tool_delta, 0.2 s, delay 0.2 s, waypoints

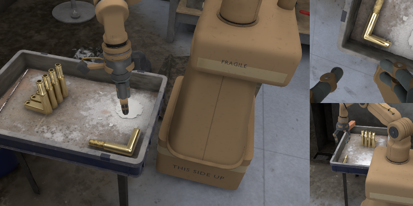R -48 494 495, 9 99 -12, -14 13 98, 46, tips 0 -30 122, 10 29 123, -10 29 123. Camera 703, 3 71 71, 100 -5 0

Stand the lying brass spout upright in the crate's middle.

R523503507501500543499t500500500i500500500m500500500
